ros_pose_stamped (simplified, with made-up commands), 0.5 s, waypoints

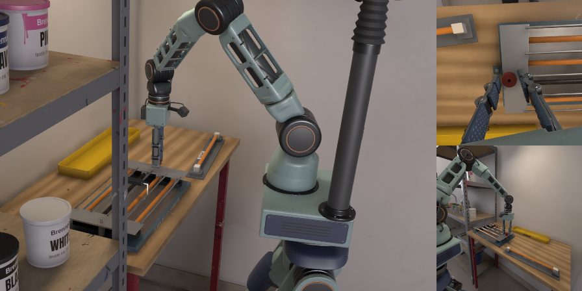R 432 -204 68, -1 0 -100, -4 100 0, 38. Base. Camera 124 1335 795, 7 -92 -39, -99 -11 7
pose: {position: {x: 0.4318, y: -0.2039, z: 0.0685}, orientation: {x: 0.019, y: -1.000, z: -0.001, w: 0.005}}
gripper: {position: 0.0377}
base: {forward: 0.0000, left: 0.0000, turn_left: 0.000}

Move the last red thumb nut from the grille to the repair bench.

pose: {position: {x: 0.4321, y: -0.2035, z: 0.0681}, orientation: {x: 0.392, y: -0.920, z: -0.004, w: 0.002}}
gripper: {position: 0.0000}
